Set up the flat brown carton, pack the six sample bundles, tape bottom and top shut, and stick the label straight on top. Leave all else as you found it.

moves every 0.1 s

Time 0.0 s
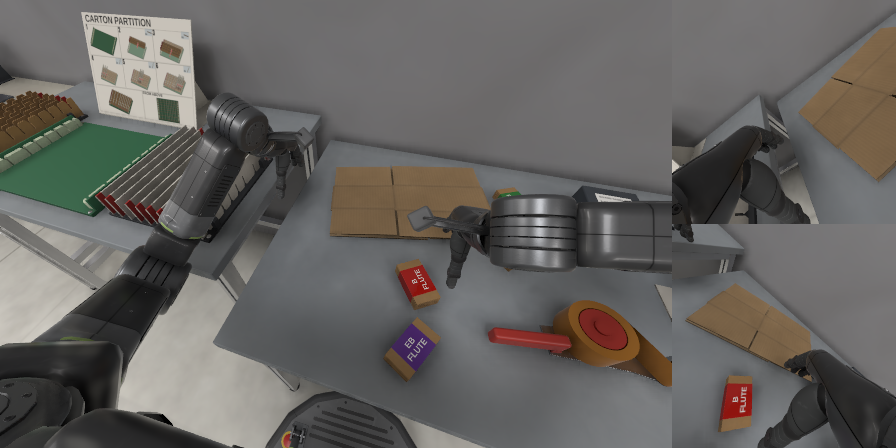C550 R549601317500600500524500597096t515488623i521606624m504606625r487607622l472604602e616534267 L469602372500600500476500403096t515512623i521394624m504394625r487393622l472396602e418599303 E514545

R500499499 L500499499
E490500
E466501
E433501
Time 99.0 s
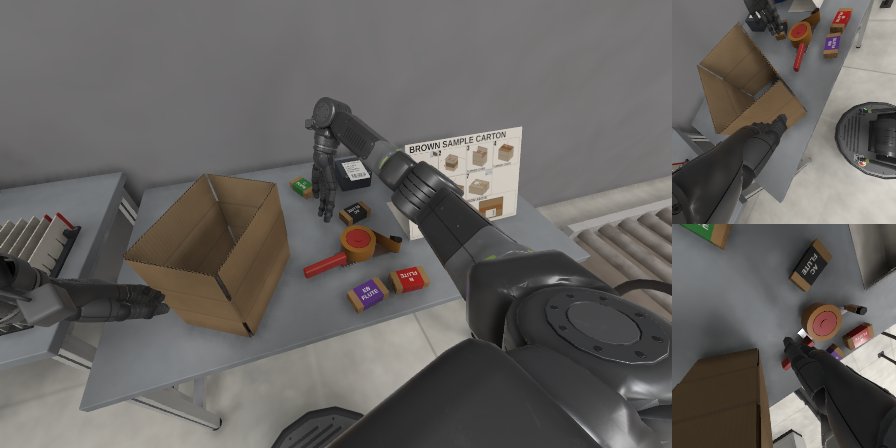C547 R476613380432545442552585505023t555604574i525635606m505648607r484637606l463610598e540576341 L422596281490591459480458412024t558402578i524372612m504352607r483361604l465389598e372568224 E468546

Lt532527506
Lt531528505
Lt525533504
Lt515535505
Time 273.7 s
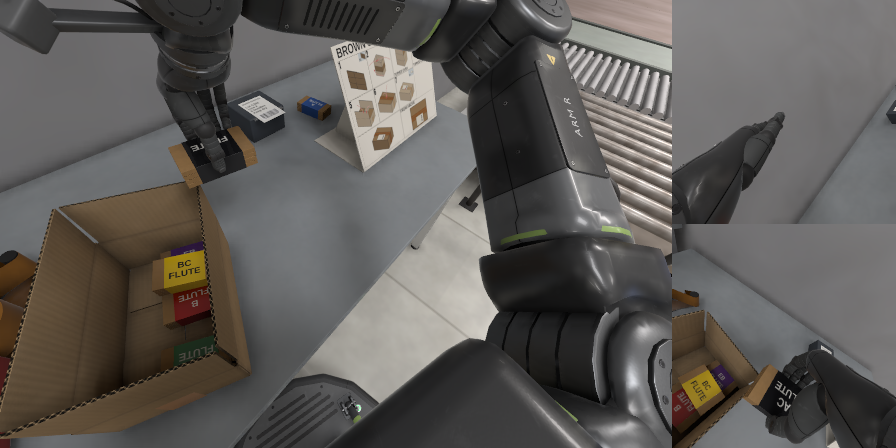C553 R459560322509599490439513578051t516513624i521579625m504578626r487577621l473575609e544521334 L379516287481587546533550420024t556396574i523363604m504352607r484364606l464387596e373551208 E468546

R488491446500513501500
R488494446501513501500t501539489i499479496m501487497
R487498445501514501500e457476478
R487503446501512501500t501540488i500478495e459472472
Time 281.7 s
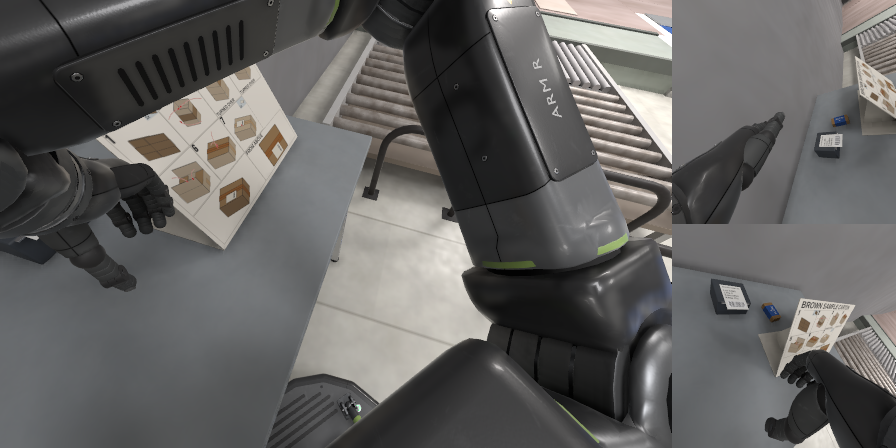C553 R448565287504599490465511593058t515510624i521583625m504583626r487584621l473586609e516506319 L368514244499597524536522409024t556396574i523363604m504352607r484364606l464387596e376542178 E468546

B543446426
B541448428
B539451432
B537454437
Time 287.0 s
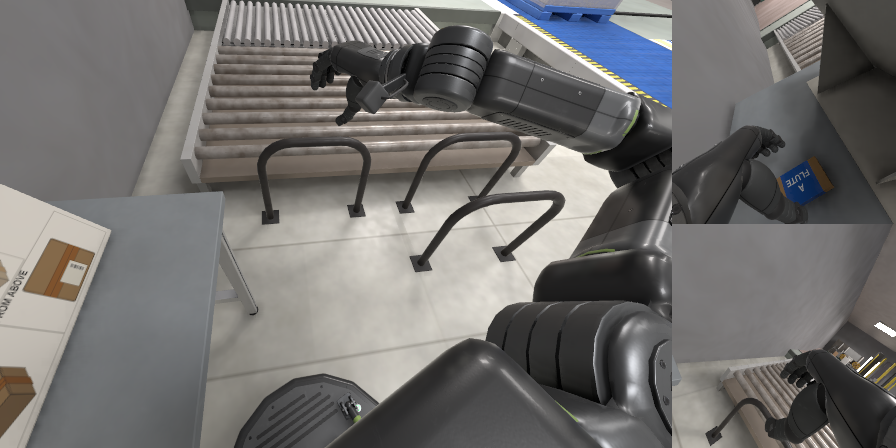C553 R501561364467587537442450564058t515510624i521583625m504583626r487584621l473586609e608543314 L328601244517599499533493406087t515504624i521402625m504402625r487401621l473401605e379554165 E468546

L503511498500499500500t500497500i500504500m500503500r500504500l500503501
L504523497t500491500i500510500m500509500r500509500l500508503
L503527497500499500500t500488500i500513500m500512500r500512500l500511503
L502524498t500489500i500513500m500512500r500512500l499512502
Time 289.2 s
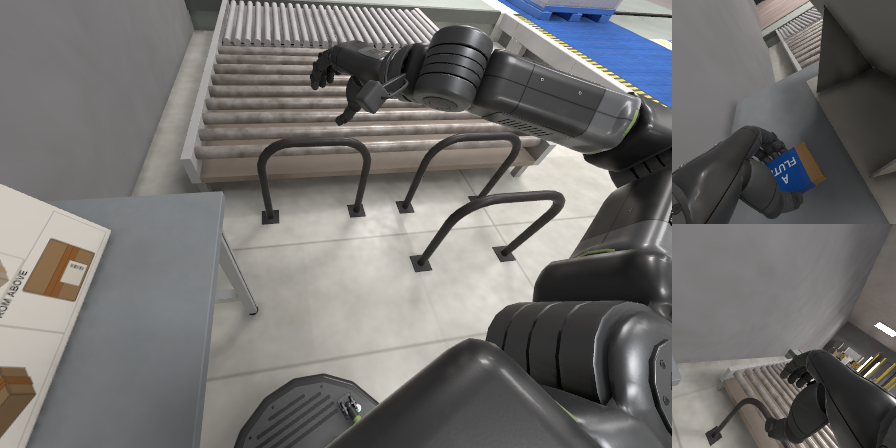C553 R501561364467587537442450564058t515510624i521583625m504583626r487584621l473586609e608543313 L330600241517599499534493406050t516487625i521423625m504422625r488423621l472424609e381551161 E468546

L505457479
L505460479
L503475486t500459487l501501500
L501490495
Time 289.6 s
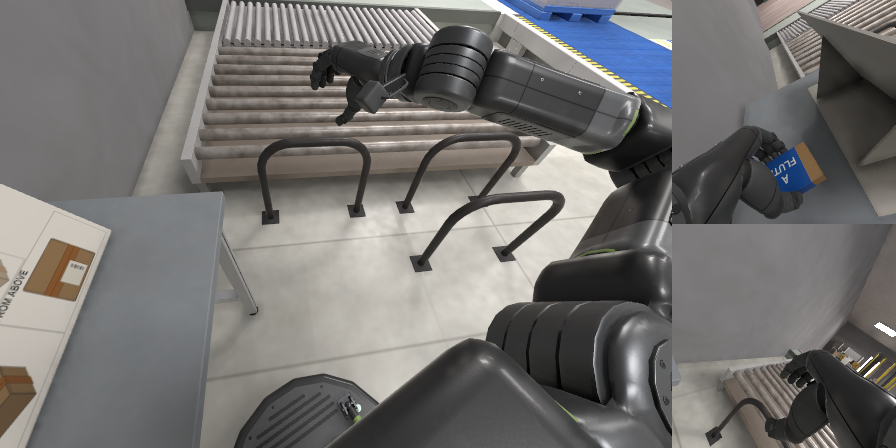C553 R501561364467587537442450564058t515510624i521583625m504583626r487584621l473586609e608543314 L331585233517599499534494406050t516487625i521423625m504422625r488423621l473424609e383546156 E468546

hold
hold
hold
hold
R501497500 L501497500
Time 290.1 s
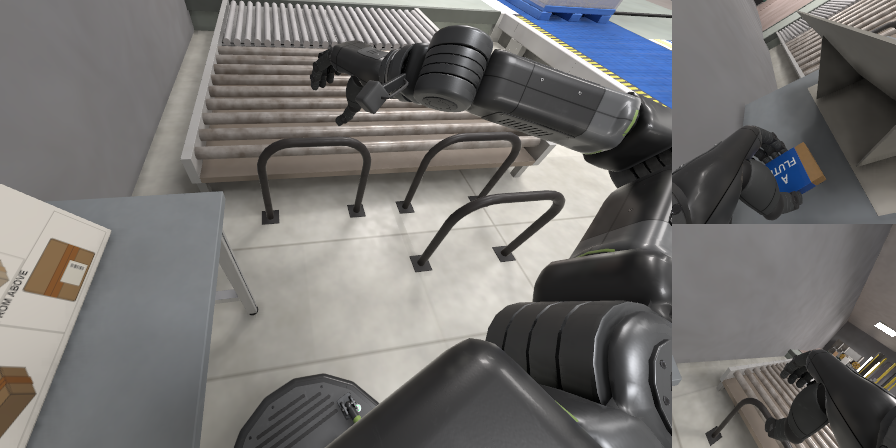C553 R501561364467587537442450564058t515510624i521583625m504583626r487584621l473586609e608543314 L331585233517599499534493406050t516487624i521423625m504422625r488423621l473423609e384546156 E468546

R501492500e500496499 L501492500e500496499
R501486499e500491499 L501486500e501490499
R501480499501500501500e500485498 L501479499501500500500e501484499
R501476499e500483498 L502476499e501483499
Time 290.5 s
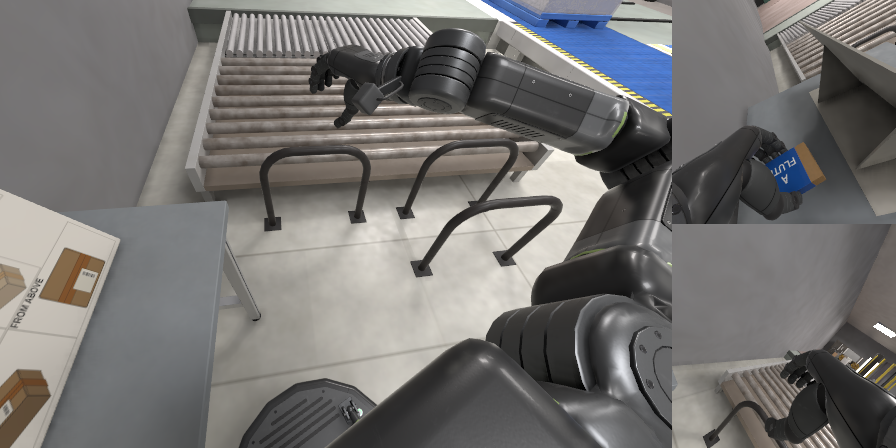C552 R499560367466586538442449564058t515510624i521583625m504583626r487584621l473586609e606547316 L329585235517599500534494406050t516487624i521423625m504422625r488423621l473423609e382548159 E468546

R501472499e499482499 L501472500e500483501
R501474500e499481499 L501473501e500483501
R501476501e499480499 L500475501500500501500e500483501
R501479501e499482499 L501479500e500484501
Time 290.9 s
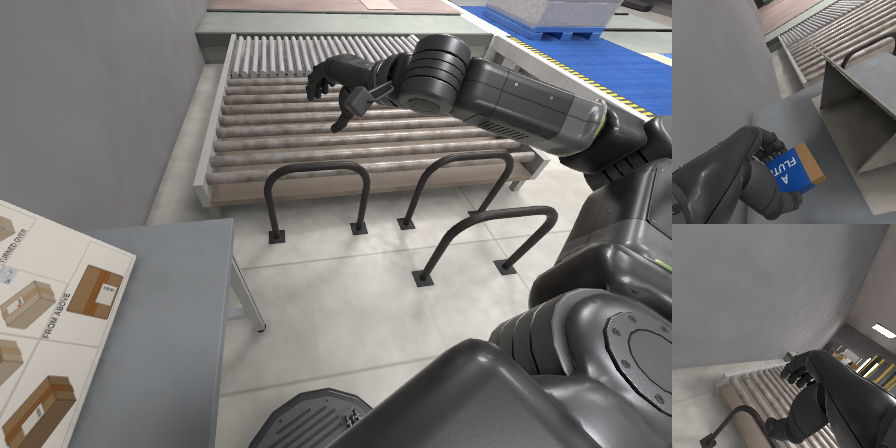C550 R496560372466586538442449564058t515510624i521583625m504583626r487584621l473586609e602549321 L327584239516599500535494406050t516487624i521423625m504422625r488423621l473423609e379552163 E468546

R501483500e499484499 L501482500e501485501
R501484500e499485499 L501483501e500487502
R500484501e499486499 L500484501e500488502
R500483501e499486499 L500483500e500487502
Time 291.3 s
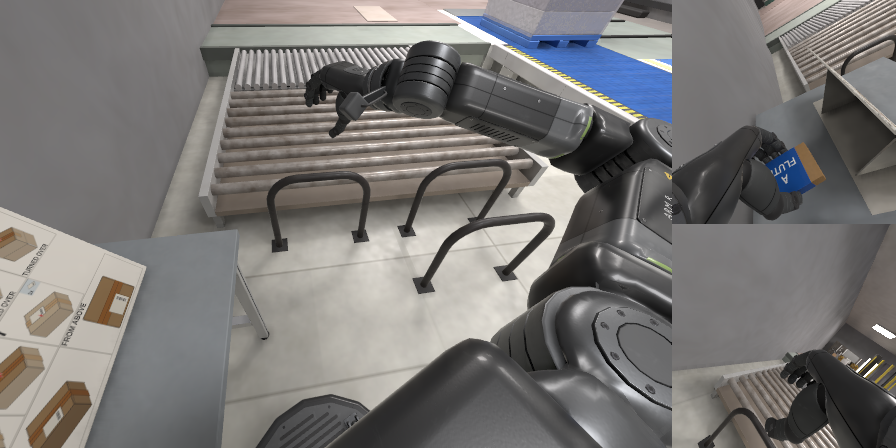C548 R494561374466586538442449564058t515510624i521583625m504583626r487584621l473586609e600550323 L325586242516599500535494406050t516487624i521423625m504422625r488423621l473423609e377554167 E468546

R501481501e499484499 L501480500e500485502
R501480501e499483499 L501479500e500483502
R501479500e498482500 L501478501e500482503
R500478501e498481500 L500477501499500500500e500481503
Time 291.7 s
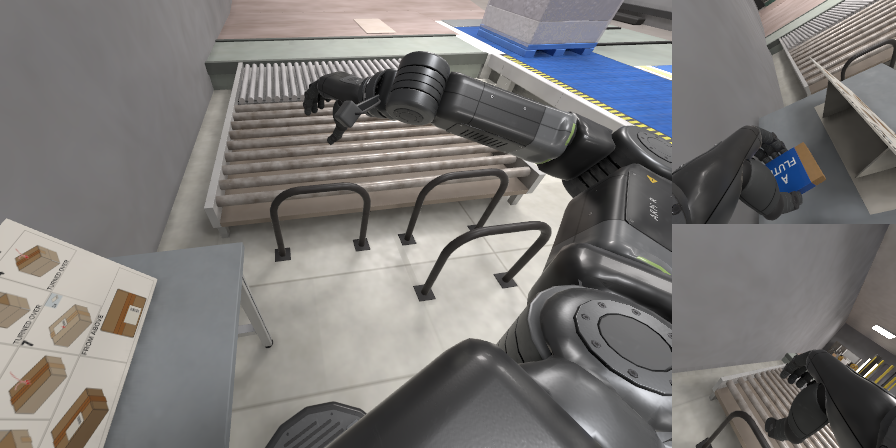C547 R492562377466586538442449564058t515510624i521583625m504583626r487584621l473586609e598553326 L323587245516599500535494406050t516487624i521423625m504422625r488423621l473423609e376557170 E468546

R500479501e498482500 L500478501e500482503
R500481501e498484500 L501480501e500483502
R501482501499500499500e498486500 L501480501e500484502
R501482501e498485500 L500480500e500484502
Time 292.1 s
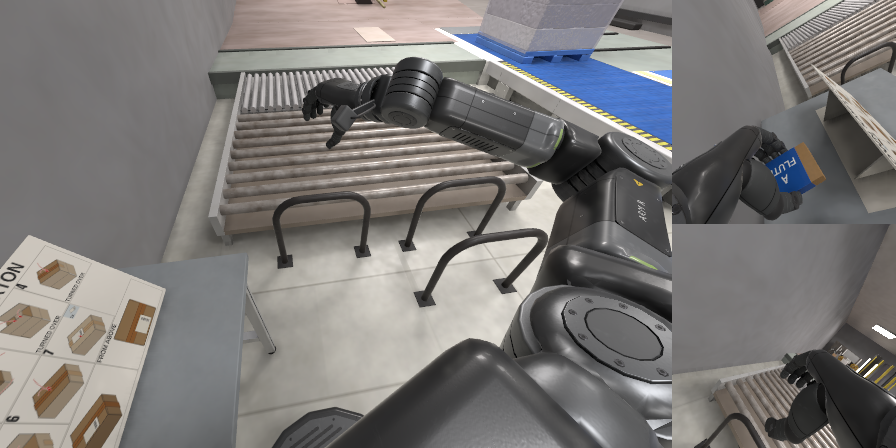C546 R491564380466587537442450564058t515510624i521583625m504583626r487584621l473586609e596556328 L322588247516599500535494406050t516487624i521423625m504422625r488423621l473423609e375559173 E468546

R501484501e499485499 L500484500m501511497l499501500e501483501
R501490500e499493499 L501490500e500489500
R500496500e500501500
Re499505501
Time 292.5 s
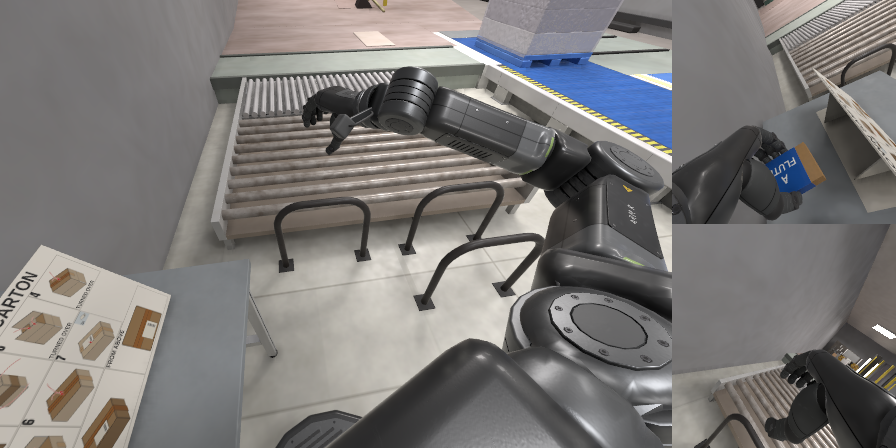C546 R490566380466587537442450564058t515510624i521583625m504583626r487584621l473586609e595558328 L321590248517599499535493406050t516487624i522423625m504422625r488422621l472423609e374560174 E468546

hold
hold
hold
hold
B499501504
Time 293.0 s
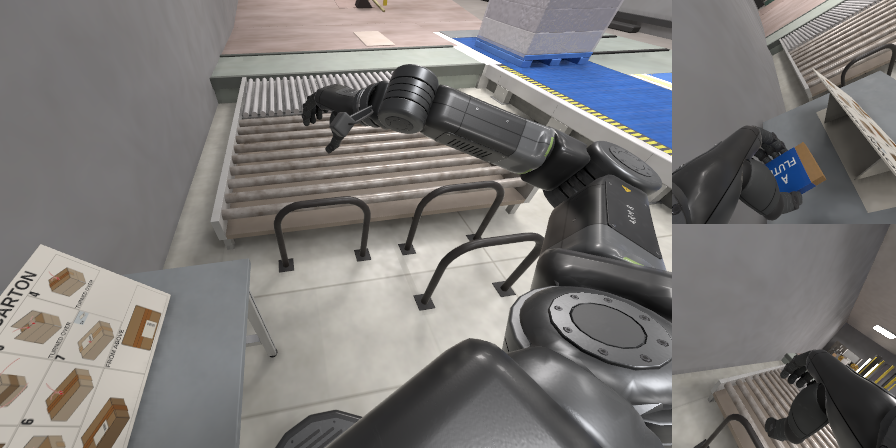C546 R490565380467587537442450564058t515510624i521583625m504583626r487584621l473586609e595558329 L321590248516599499535494406050t516487624i522423625m504422625r488422621l472423609e374560174 E468546

B497503510
Ll501502500 B495504518
R501498498 B494506525
B492508532
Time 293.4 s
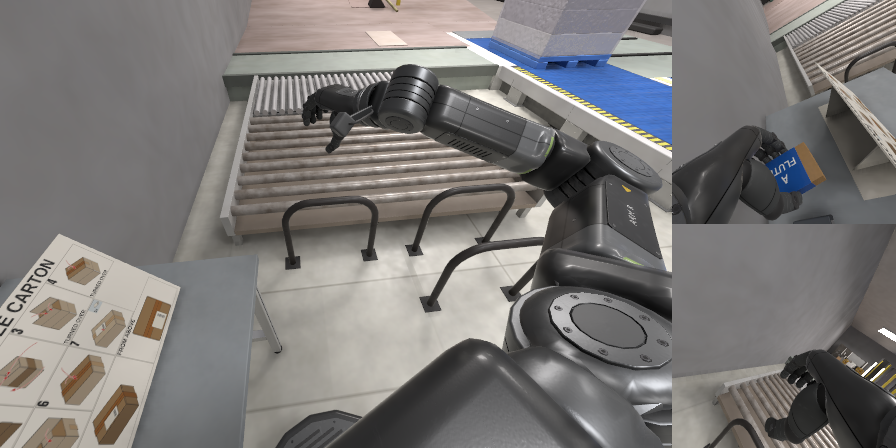C546 R490566380466587537442450564058t515510624i521583625m504583626r487584621l473586609e595558328 L321590247516599499535493406050t516487624i522423625m504422625r488422621l473423609e374560174 E468546

B490510539
B487511546
B486513553
L501498499 B484514559
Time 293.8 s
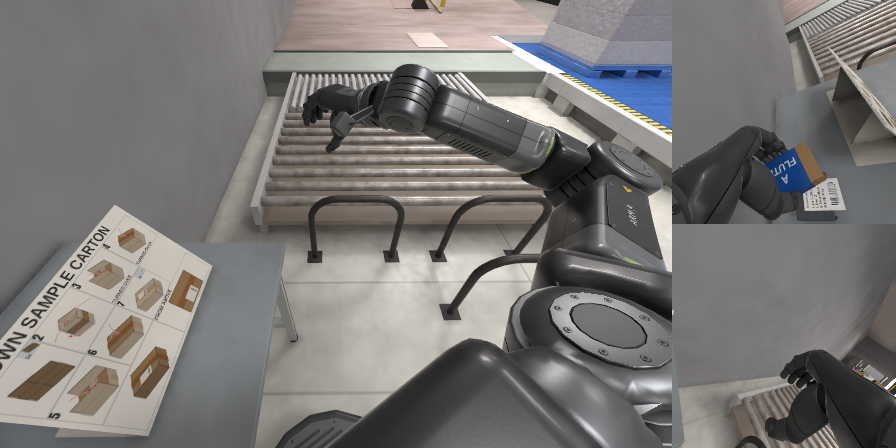C546 R490566380467587537442450564058t515510624i521583625m504583626r487584621l473586609e593558329 L321590247517599499535493406050t516487624i522423625m504422625r488422621l473423609e376560170 E468546

B483515564
B482516568
B481517572
B479518576
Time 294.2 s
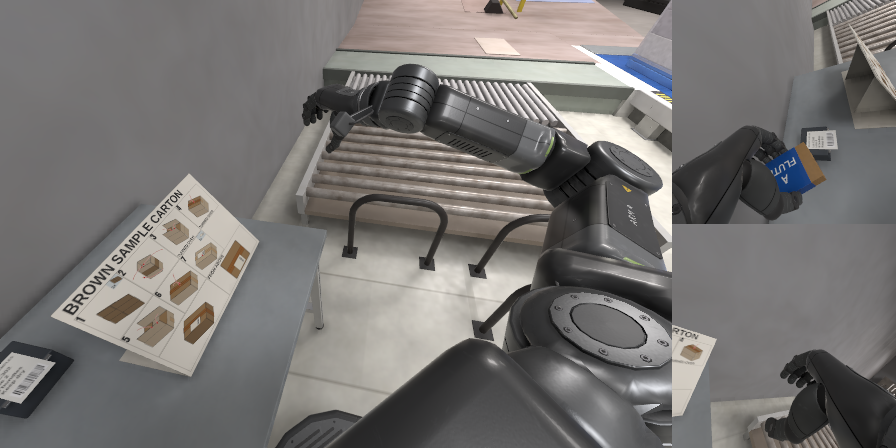C546 R490565380467587537442450564058t515510624i521583625m504583626r487584621l473586609e595558328 L321590248517599499535494406050t516487624i522423625m504422625r488422621l473423609e375560174 E468546

B478519580
B477520582
B477520583
B477520586
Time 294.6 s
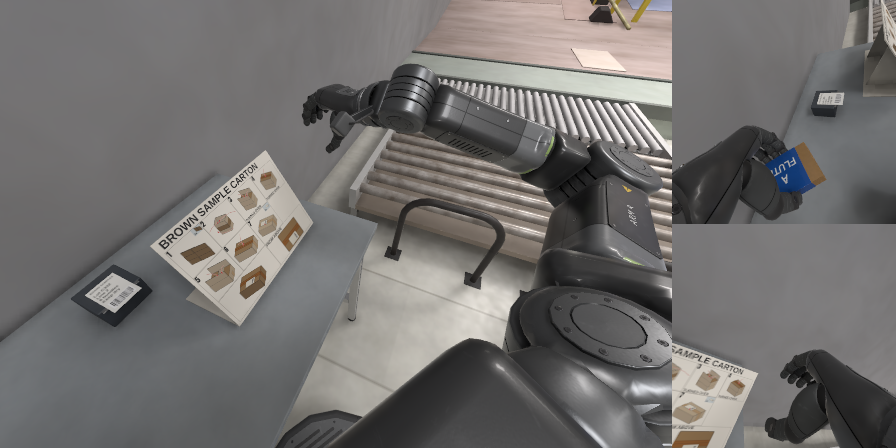C546 R490565380467587537442450564058t515510624i521583625m504583626r487584621l473586609e595558328 L321590248517599499535494406050t516487624i522423625m504422625r488422621l473423609e375560174 E468546

B477520586
B477520585
B477519584
B477519582
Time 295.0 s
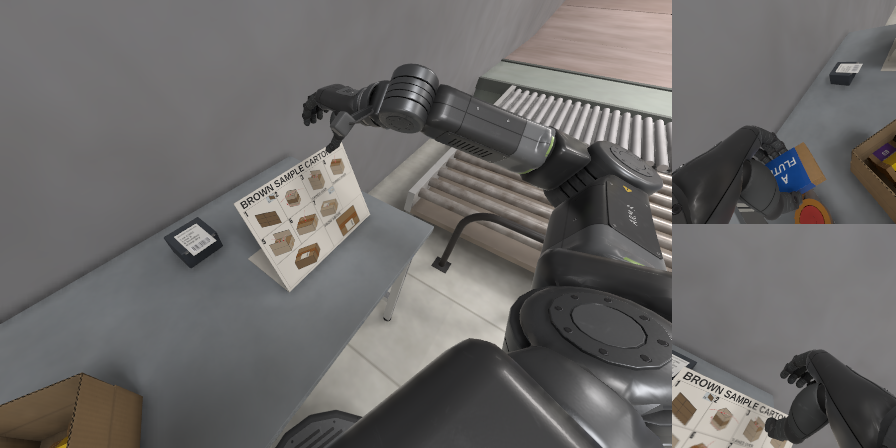C546 R491565380467587537442450564058t515510624i521583625m504583626r487584621l473586609e595558329 L321590248517599499535494406050t516487624i522423625m504422625r488422621l473423609e375560174 E468546

B478519580
B479518577
B480517574
B481517571
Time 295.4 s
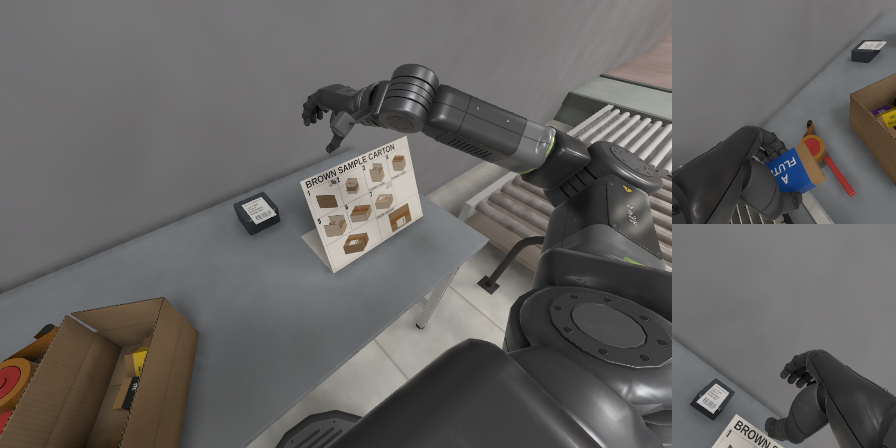C546 R491565380467587537442450564058t515510624i521583625m504583626r487584621l473586609e595558329 L321590248517599500535494406050t516487624i522423625m504422625r488422621l473423609e375560174 E468546

B482516567
B484515560
B485513555
B487512549
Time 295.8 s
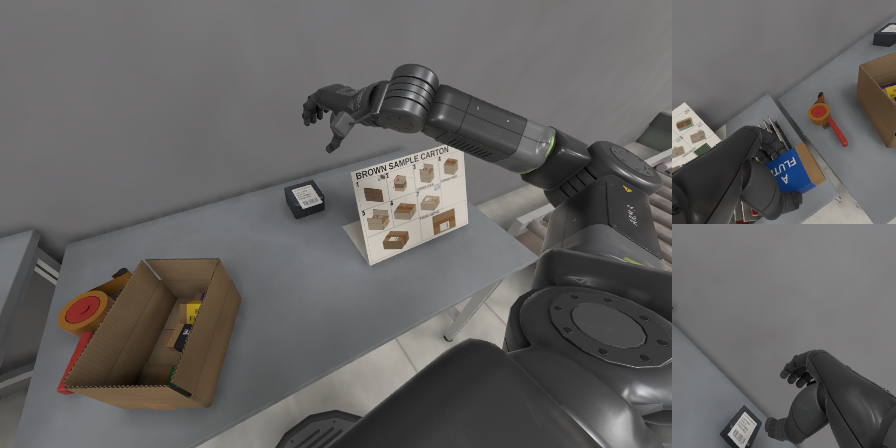C546 R491565380467587537442450564058t515510624i521583625m504583626r487584621l473586609e595558329 L321590248517599500535494406050t516487624i522423625m504422625r488422621l473423609e375560175 E468546

B488510544
B491509537
B493507529
B494506522
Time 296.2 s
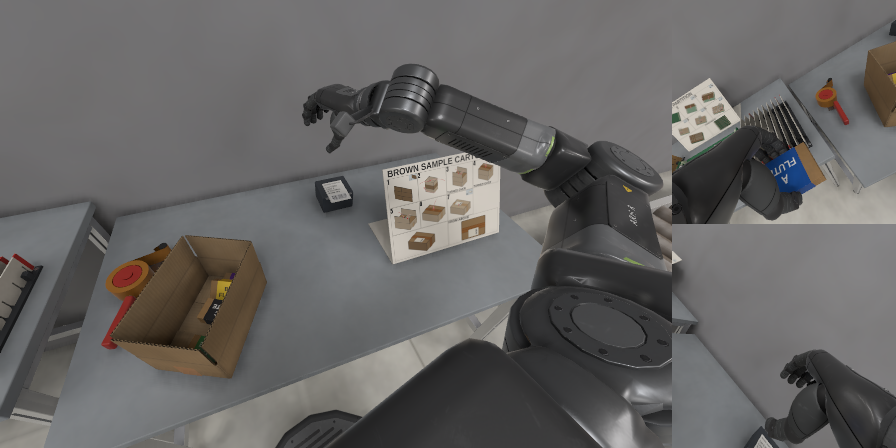C546 R491565380467587537442450564058t515510624i521583625m504583626r487584621l473586609e595558329 L321590248516599500535494406050t516487624i522423625m504422625r488422621l473423609e374560175 E468546

B496504514
B498502507
hold
hold
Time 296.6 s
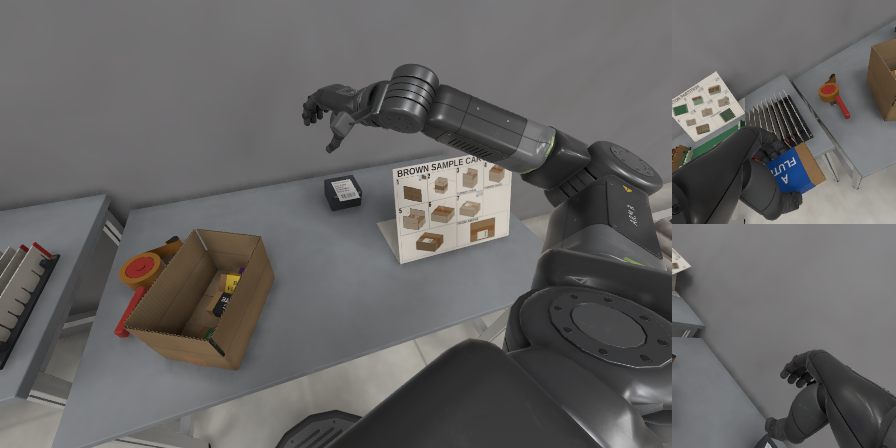C546 R491565380467587537442450564058t515510624i521583625m504583626r487584621l473586609e595558329 L321590248517599500535494406050t516487624i522423625m504422625r488422621l473423609e374560174 E468546

hold
hold
hold
L521503512499502500500
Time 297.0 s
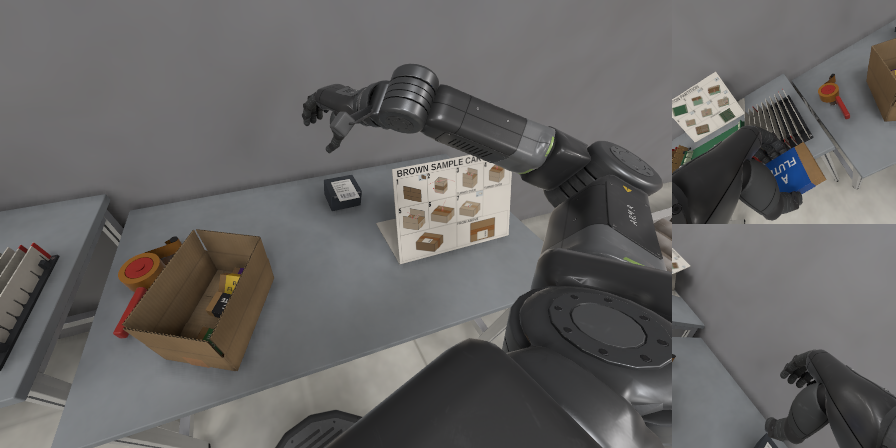C546 R490565380467587537442450564058t515510624i521583625m504583626r487584621l473586609e595558328 L321590248516599499535494406050t516487624i522423625m504422625r488422621l473423609e374560174 E468546

L542507524499504500500
L552509530498507500500
L551508530498508500500
L551509531497508499500
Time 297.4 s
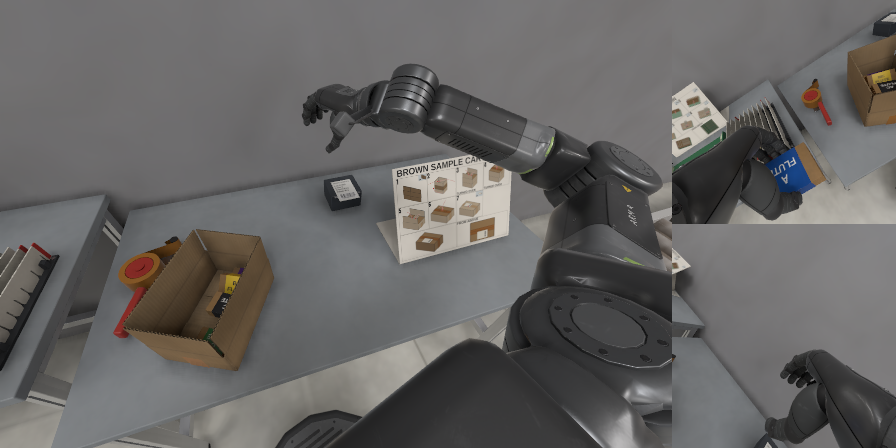C546 R490565380467587537442450564058t515510624i521583625m504583626r487584621l473586609e595558329 L340593259516599495526491404050t516487624i522423625m504422625r488422621l473423609e375560172 E468546

L550510530497508499500
L550509530498509499500
L550509530498509500500
L550509530497509500500
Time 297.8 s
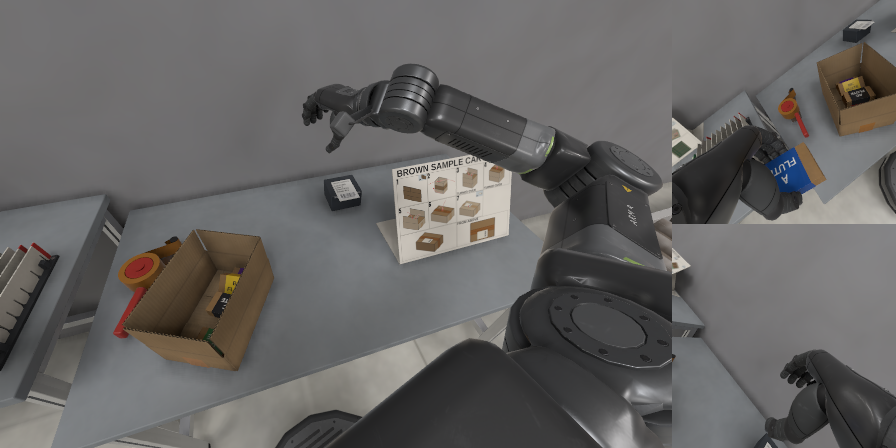C546 R490565380467587537442450564058t515510624i521583625m504583626r487584621l473586609e595558328 L361598271516598489514487402050t516487624i522423625m504422625r488422621l473423609e373567180 E468546

L550509529497509499500
L550509529497509499500
L550509529498509499500e499517537
L550509530498509500500e501516541
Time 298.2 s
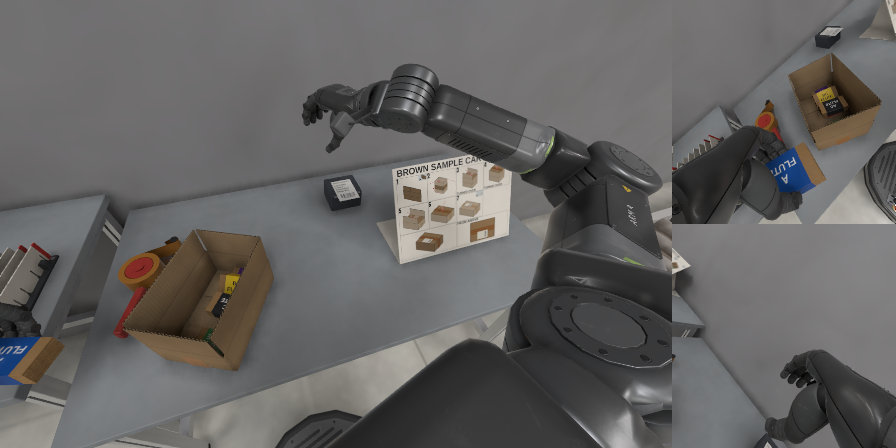C546 R490565380467587537442450564058t515510624i521583625m504583626r487584621l473586609e595558328 L380601282515597483502483402050t516487624i522423625m504422625r488422621l473423609e372576195 E468546

L549509529497509500500e503516543
L550509529497509499500
L551509529498509499500
L550509529498508500500
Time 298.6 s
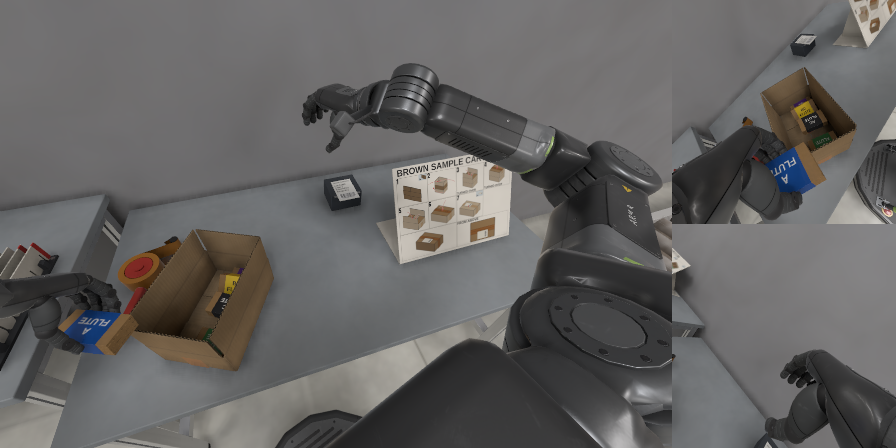C546 R490565380467587537442450564058t515510624i521583625m504583626r487584621l473586609e595558328 L403606296513596477488478403050t516487624i522423625m504422625r488422621l473423609e374582214 E468546

L550509528498507500500
L550509528499505500500
L546508526
L529505516500501500500
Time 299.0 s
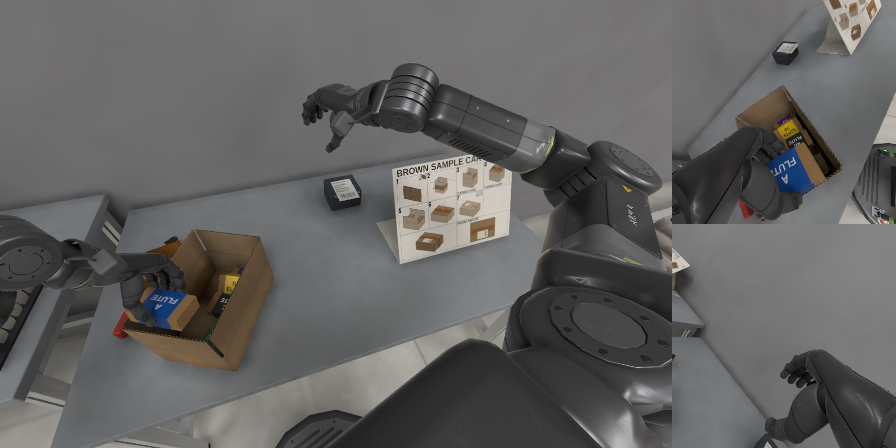C546 R490565380467587537442450564058t515510624i521583625m504583626r487584621l473586609e594558328 L422610307511596474481476405050t516487624i522423625m505422625r488422621l473423609e382587233 E468546

L510501504
hold
hold
hold
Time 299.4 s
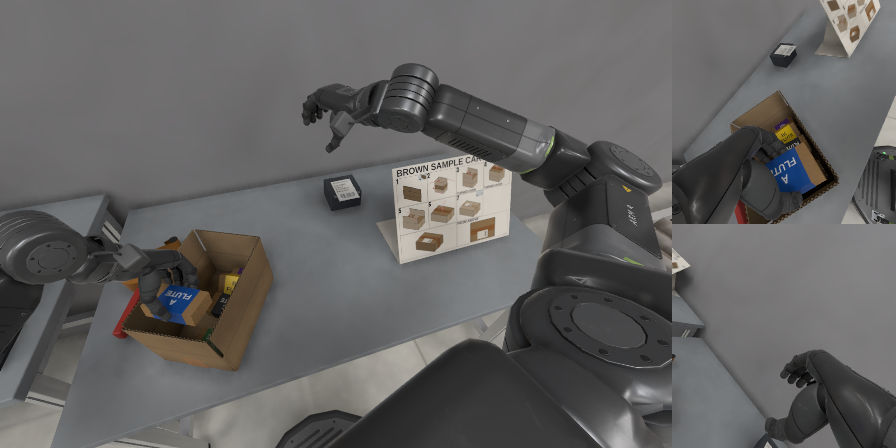C546 R490565380467587537442450564058t515510624i521583625m504583626r487584621l473586609e594558328 L427611310511596473480476405050t516487624i522423625m505422625r488422621l473423609e383588235 E468546

hold
L499499499
L499499498
hold
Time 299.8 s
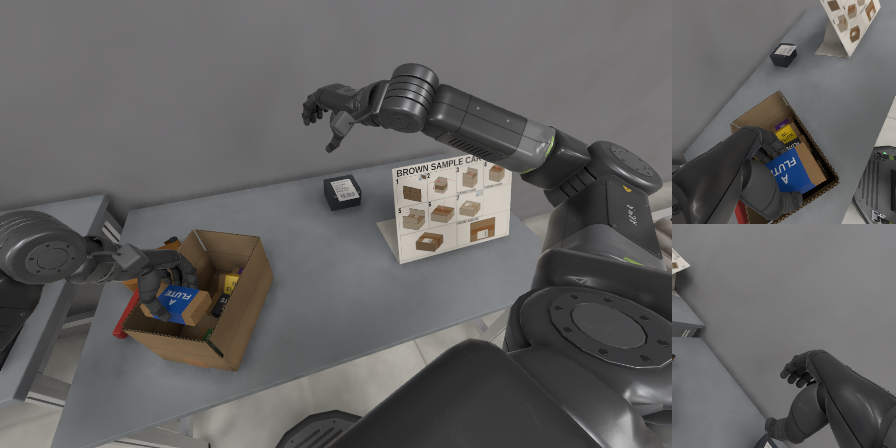C546 R490565380466587537442450564058t515510624i521583625m504583626r487584621l473586609e594558328 L426611309511596473480476405050t516487624i522423625m505422625r488422621l473423609e383588234 E468546

hold
L499499498
hold
L501508499
L504523500
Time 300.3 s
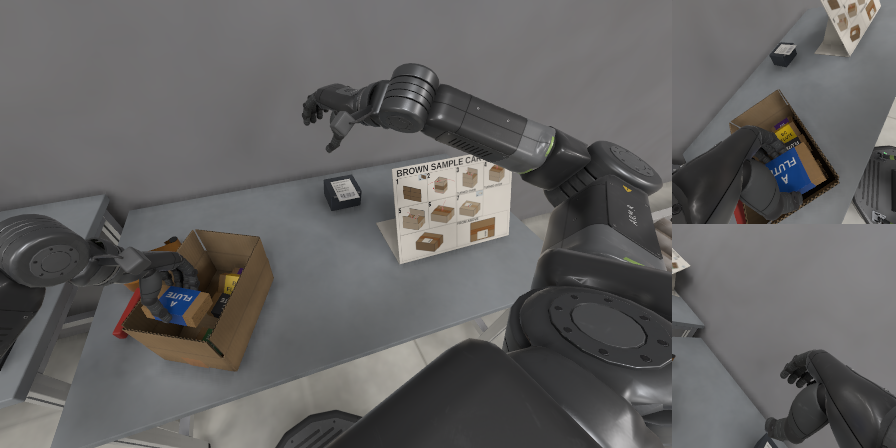C546 R490565380466587537442450564058t515510624i521583625m504583626r487584621l473586609e594558328 L427614310511596473480476405050t516487624i522423625m505422625r488422621l473423609e383588234 E468546

L505537500
L502547499
L500552498
L499552498
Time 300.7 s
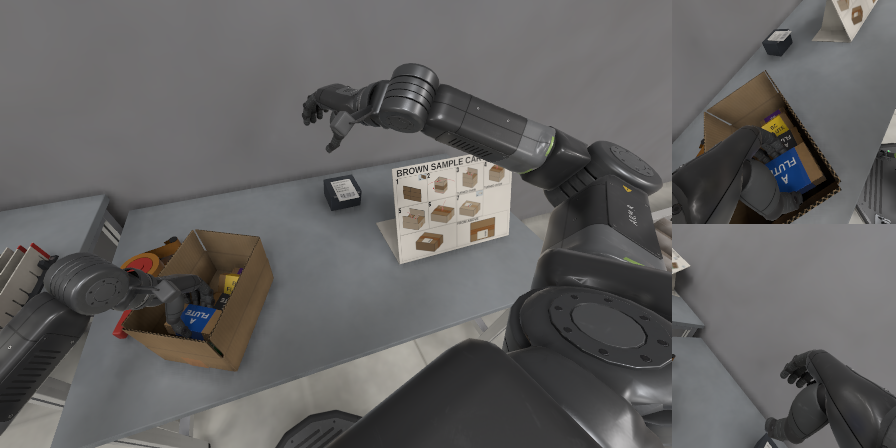C546 R490565380466587537442450564058t515510624i521583625m504583626r487584621l473586609e594558328 L428634310511596473480475405050t516487624i522423625m505422625r488422621l473423609e386596230 E468546

L500550499
L500546499
L500538498
L499527499
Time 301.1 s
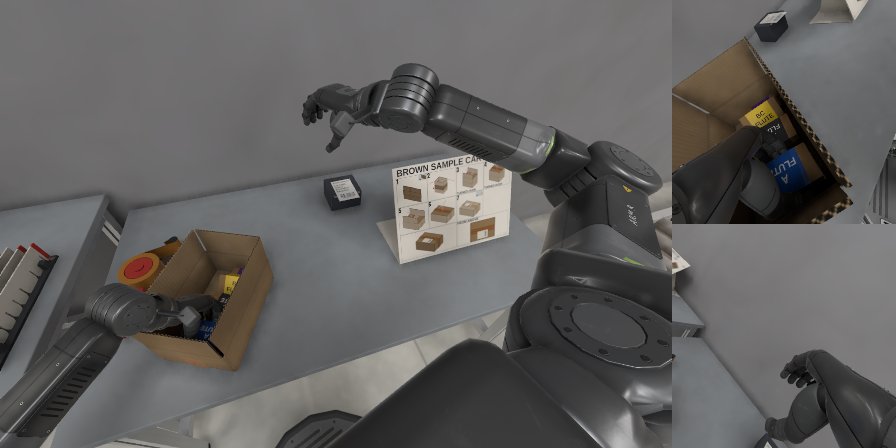C546 R490565380466587537442450564058t515510624i521583625m504583626r487584621l473586609e594558328 L428653310511596473480475405050t516487624i522423625m505422625r488422621l473423609e390603226 E468546

L499517499
hold
hold
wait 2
L500499499t501468493i499518496m500508498r500504499l499501500
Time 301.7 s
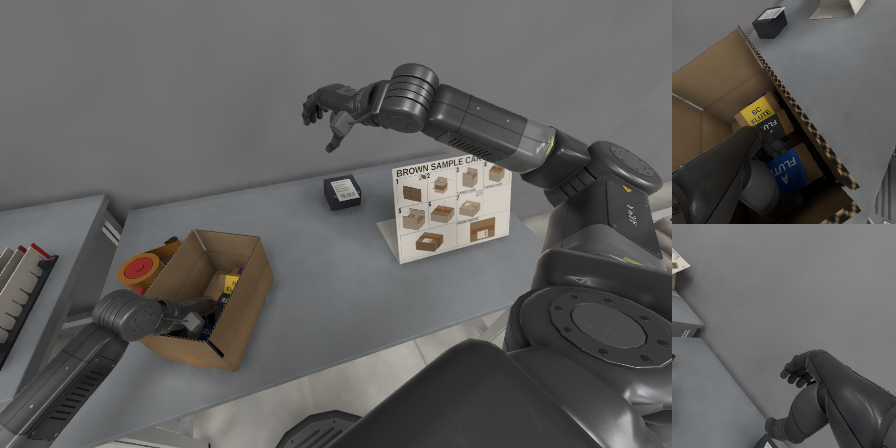C546 R490565380466587537442450564058t515510624i521583625m504583626r487584621l473586609e594558328 L428656310511596473480476405050t516487624i522423625m505422625r488422621l473423609e391605226 E468546

Lt500489499i499506499m500503500r500501500l500501500
Lt500501500i500499500m500499500r500499500l500499500
Lt500501500m500499500l500498500
Lt500501500i501498500m500498500r500498500l500497500
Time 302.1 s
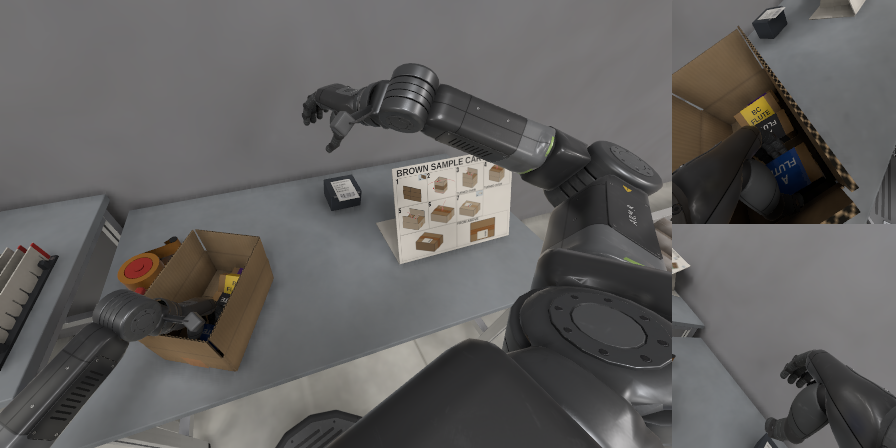C546 R490565380466587537442450564058t515510624i521583625m504583626r487584621l473586609e594558328 L428656310511596473480476405054t516490624i521421625m504421625r488421621l473422609e391605226 E468546

Lt500501500i500498500m500497500r500497500l500497500
Lt500505499i500494500m500494500r500494500l500494500
Lt499503500m500493500r500496500l500494500
Lt499502500i500497500
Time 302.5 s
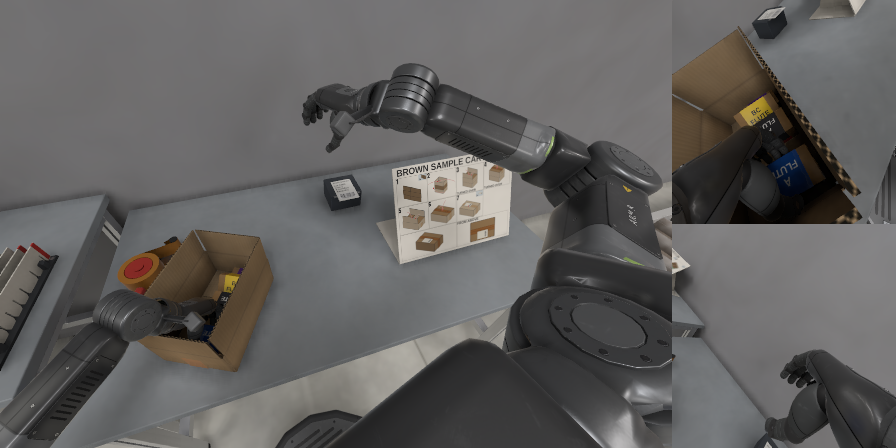C546 R490565380466587537442450564058t515510624i521583625m504583626r487584621l473586609e594558328 L428656310511596473480476405062t516492624i522416625m504416625r488416621l473415609e391605226 E468546

Lt499500500i499500500m500496500
Lt499499500
Lt499498500
Lm499498500
Ri500501500
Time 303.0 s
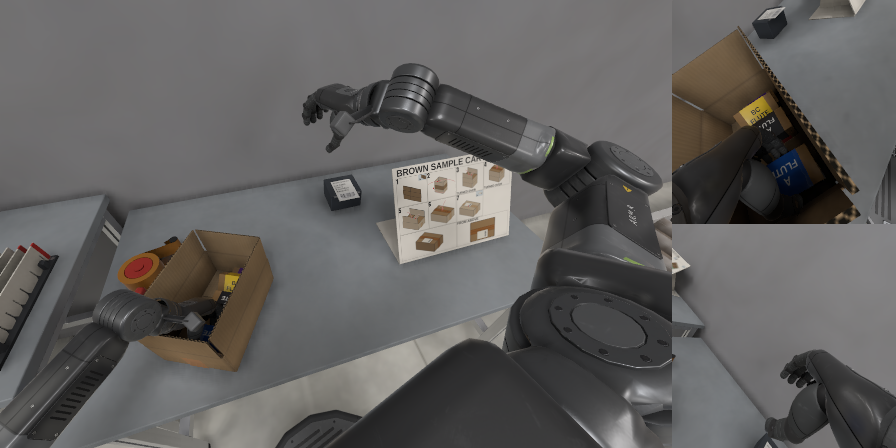C546 R490565380466587537442450564058t515510624i521583625m504583626r487584621l473586609e594558328 L428656310511596474480476405061t514491624i521416625m504414625r488416621l473414609e391605226 E468546

Rt516506501i501510499m500504501r501501500 Lt500499500
Rt543530494i502530493m500516501r500512500l499503499
Rt554554478i504548482m500541497r498533496l496510497 Lm500499500
Rt538571460i505547475m501556484r496543489l491526487
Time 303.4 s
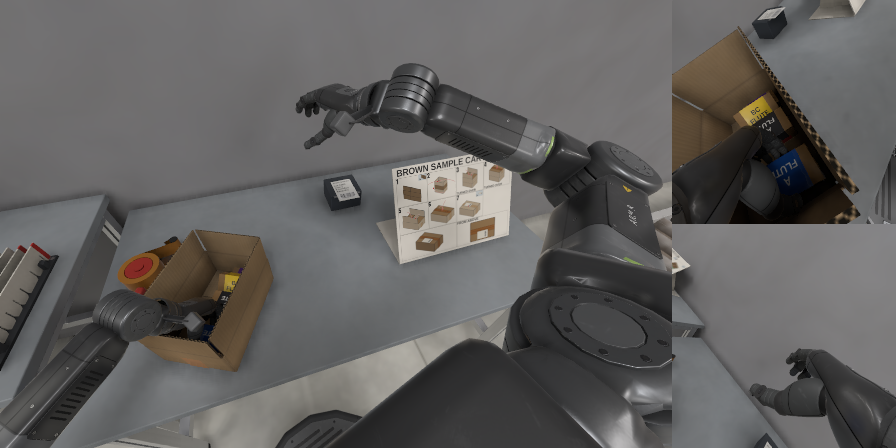C546 R490565380466587537442450564057t556534620i523612620m503601627r487597622l471589608e594558328 L428656310511596474480476405060t514490624i521416625m504414625r488416621l473414609e391605226 E468546

Rt502569454i504530479m501548479r496546478l489532479
Ri502513488m501526483r497530481
Rt488520484i501505494m500510491l496511489 Lm500500499
Rt492507496m500507493r499505494l499504495
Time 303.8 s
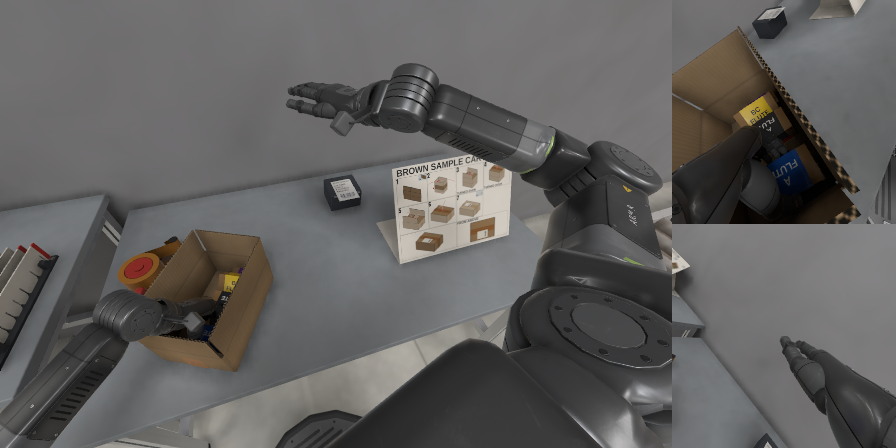C546 R490565380466587537442450564029t560601574i527643598m504649606r483644599l461621588e594558328 L428656310511596474480476405060t514490624i521416625m504414625r488416621l473414609e391605226 E468546

Rt495503499m500505495l499502497 L500496499
Rt495502501r500500499 L500477500m500500501
Rr500499500 L500456503m500501501
Rt499500500r500503496 L501444508m500503501e490479517
